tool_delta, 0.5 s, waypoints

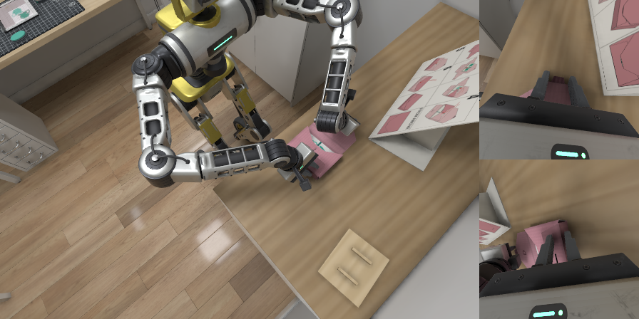R 173 722 259, 59 81 7, -63 51 -58, 22. L 327 740 459, 56 67 48, 65 1 -76, 38. Base. Camera 759, -7 92 38, 100 8 0

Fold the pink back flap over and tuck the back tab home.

R499502501500500500499 L526499499467485550498 B500500500
